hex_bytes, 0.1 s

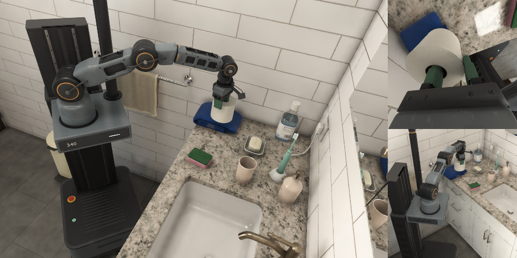R 187 683 985, 1 100 -1, -59 0 -80, 44. Camera 856, 6 65 76, 100 -9 0

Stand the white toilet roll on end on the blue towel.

7867618268088077B18AE
